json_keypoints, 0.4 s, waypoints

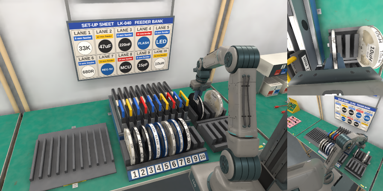R -14 -513 138, 0 -1 -100, -99 -11 0, 13. Base. Camera 507 362 827, -17 -80 -58, -98 19 3
{"arm": {"points": [-13.7, -512.4, 257.7, 2.5, -511.4, 137.7, -29.8, -514.9, 137.7]}, "base": [0.0, 0.0, 0.000]}

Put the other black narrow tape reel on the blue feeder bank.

{"arm": {"points": [-9.3, -494.5, 386.0, 0.7, -494.5, 266.0, -19.2, -496.6, 266.0]}}
